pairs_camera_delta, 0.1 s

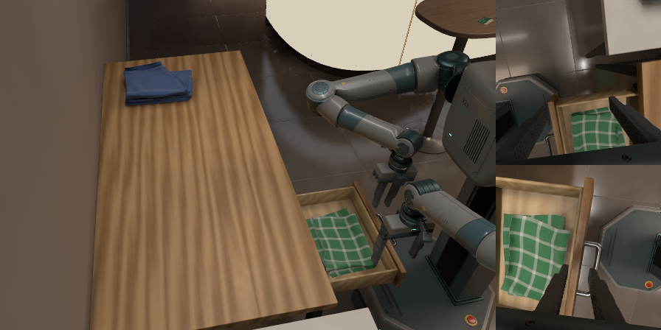R 456 130 1528, -12 75 65, 97 -5 24, 35. L 420 262 1282, -5 73 68, -98 11 -18, 107. Base. Camera 1972, 0 -73 -68

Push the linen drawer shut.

R: position x=+30 y=+18 z=+0 rotation rx=+0.6 ry=-0.3 rz=+0.3 | L: position x=+2 y=+9 z=-39 rotation rx=+0.1 ry=+0.7 rz=-0.8 grip=+11 | base forward=+0 left=+0 turn_left=+0.0
